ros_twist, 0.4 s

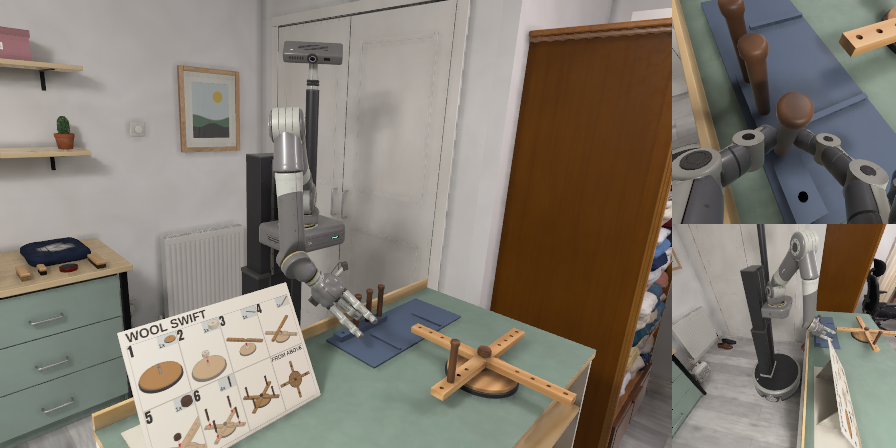R 410 -45 83, 32 66 -68, 90 -44 0, 13, tips 0 -18 176, 30 120 161, 0 18 178, -30 121 161. Base. Camera 1265 -997 710, -69 68 -25, 70 72 4

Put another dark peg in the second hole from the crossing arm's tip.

twist: {linear: {x: 0.004, y: 0.000, z: 0.059}, angular: {x: 0.00, y: 0.00, z: 0.00}}
gripper: {position: 0.000}
thumb: {thumb_x: 0.000, thumb_y: 0.003, thumb_z: -0.001}
index: {index_x: 0.000, index_y: -0.024, index_z: 0.017}
middle: {middle_x: 0.000, middle_y: -0.004, middle_z: -0.002}
ring: {ring_x: 0.000, ring_y: -0.023, ring_z: 0.016}
cmd_vel: {linear: {x: 0.000, y: 0.000}, angular: {z: 0.000}}
